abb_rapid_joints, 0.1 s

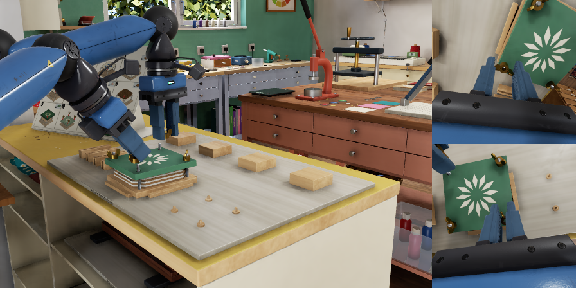R joints -34 -9 117 -21 -77 -146, 457 -52 945, 60 -1 -80, -1 -100 0, 13. L joints -20 29 76 0 -105 121, 572 36 948, 0 0 -100, -98 -18 0, 30. Torso joints 762. Base. Camera 78 -758 1163, 60 76 -25, 78 -63 -2
T_ROB_R: MoveAbsJ [-34.2,-9.1,116.8,-20.7,-76.8,-146.0], vmax, fine, tool0;
T_ROB_R: g_MoveTo 12.9;
T_ROB_L: MoveAbsJ [-20.0,28.8,76.1,0.1,-104.7,120.7], vmax, fine, tool0;
T_ROB_L: g_MoveTo 30.3;
Set_torso [762.4];
Set_base [0.0,0.0,0.0];

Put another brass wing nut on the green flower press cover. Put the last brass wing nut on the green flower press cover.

T_ROB_R: g_MoveTo 0.0;
T_ROB_L: MoveAbsJ [-19.3,27.5,78.4,0.1,-105.7,129.0], vmax, fine, tool0;
T_ROB_L: g_MoveTo 0.0;
Set_base [0.0,0.1,0.0];
